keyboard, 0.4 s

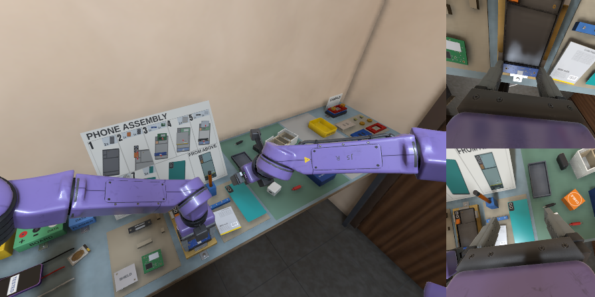R 79 498 441, -19 82 54, 89 -8 44, 94. L -73 616 292, 0 100 0, 88 0 47, 71. Base. Camera 1450, 0 66 75, 100 0 0

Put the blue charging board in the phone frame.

L> z15
